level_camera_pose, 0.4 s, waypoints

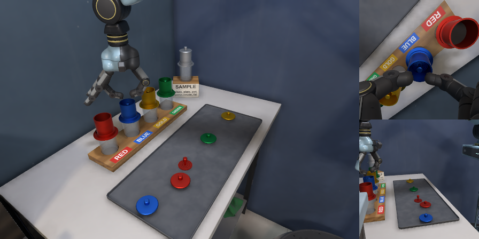R -187 352 681, -1 100 0, -98 -1 -19, 19, tips 0 -22 157, 30 121 160, 0 20 161, -30 122 159. Camera 530, -1 55 83, 100 2 0
R453588420499600500402499481019t500500500i500500500m500500500r500500500

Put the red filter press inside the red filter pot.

R483590396499600499403499475020i500503497r500503497
